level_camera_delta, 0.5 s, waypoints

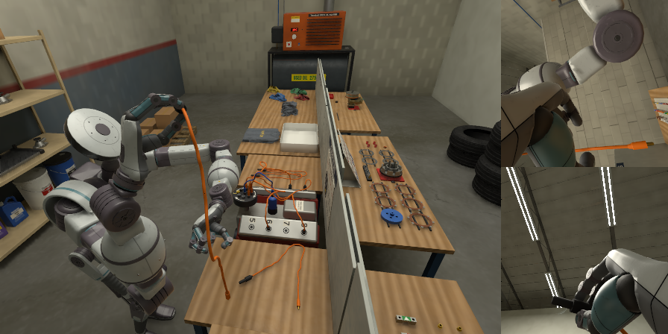R -174 200 579, 80 -26 55, -21 -97 -15, 12, tips 21 44 152, 35 76 155, 9 76 154. L -142 684 610, 48 18 -86, 81 28 51, 30, tips 24 -23 135, 24 -93 137, 9 -54 93. Base. Camera 1148, -2 52 85, 100 4 0

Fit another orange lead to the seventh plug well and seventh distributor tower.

R500500500500500500488t505531487i496480492m499486494 L440530480512514470501t500500500i500500500m500500500 B500500500
